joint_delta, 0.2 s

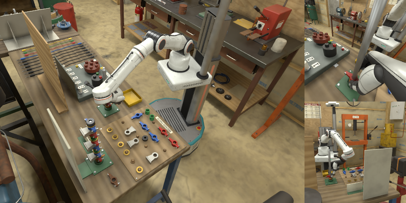R joints -30 59 55 -68 129 139, 634 189 63, 22 -32 -92, -83 -56 0, 11, tips 21 44 176, 22 90 178, 10 64 89, -15 61 80, -31 59 72. Torso joints 502. Base. Camera 755 1105 983, -30 -64 -71, -93 35 8

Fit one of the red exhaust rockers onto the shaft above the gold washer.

R503515478496521502489t501509498i502488496m500500500r500500500l501500500 B500500500
